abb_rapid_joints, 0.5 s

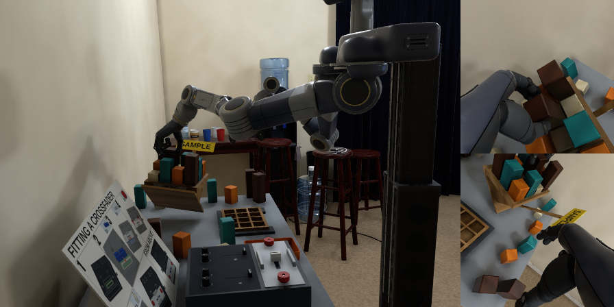R joints 86 44 -52 115 62 -99 -17, 393 -364 1098, -2 -2 -100, 95 31 -3, 96, tips 15 -12 123, 24 106 124, 6 106 125, -10 41 66, -21 39 60. L joints -17 79 -64 38 40 -66 53, 651 -159 1091, -2 -16 -99, -100 8 1, 32, tips 16 -23 124, 24 -70 125, 6 -71 125, -10 -43 56, -22 -42 51. Torso joints 697. Base. Camera 279 1159 1378, 12 -97 -21, -99 -11 -4
T_ROB_R: MoveAbsJ [85.7,44.1,-52.5,115.2,61.5,-99.3,-16.6], vmax, fine, tool0;
T_ROB_R: g_MoveTo 96.0;
T_ROB_R: Set_thumb [14.8,-12.3,122.8];
T_ROB_R: Set_index [23.8,106.0,123.8];
T_ROB_R: Set_middle [6.0,105.8,125.3];
T_ROB_R: Set_ring [-10.0,40.5,66.3];
T_ROB_R: Set_little [-21.4,38.9,59.9];
T_ROB_L: MoveAbsJ [-17.1,79.0,-64.1,38.4,40.2,-65.8,53.3], vmax, fine, tool0;
T_ROB_L: g_MoveTo 32.4;
T_ROB_L: Set_thumb [15.7,-23.2,124.4];
T_ROB_L: Set_index [24.1,-70.1,125.2];
T_ROB_L: Set_middle [6.3,-71.0,125.2];
T_ROB_L: Set_ring [-10.0,-42.9,55.7];
T_ROB_L: Set_little [-21.8,-41.6,51.1];
Set_torso [697.5];
Set_base [0.0,0.0,0.0];

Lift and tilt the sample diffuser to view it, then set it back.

T_ROB_R: MoveAbsJ [86.0,43.9,-52.5,115.2,61.6,-99.4,-16.8], vmax, fine, tool0;
T_ROB_R: Set_thumb [14.9,-12.4,122.8];
T_ROB_R: Set_index [23.8,105.8,123.9];
T_ROB_R: Set_middle [6.1,106.0,125.3];
T_ROB_R: Set_ring [-10.0,40.6,66.1];
T_ROB_R: Set_little [-21.1,38.9,59.9];
T_ROB_L: MoveAbsJ [-17.1,79.3,-63.9,38.5,40.5,-66.4,53.2], vmax, fine, tool0;
T_ROB_L: g_MoveTo 17.2;
T_ROB_L: Set_thumb [20.2,-57.3,111.3];
T_ROB_L: Set_index [22.5,-53.9,120.2];
T_ROB_L: Set_middle [5.8,-54.7,119.2];
T_ROB_L: Set_ring [-10.2,-42.3,56.0];
T_ROB_L: Set_little [-21.2,-40.7,51.9];
Set_base [13.1,30.7,-3.0];
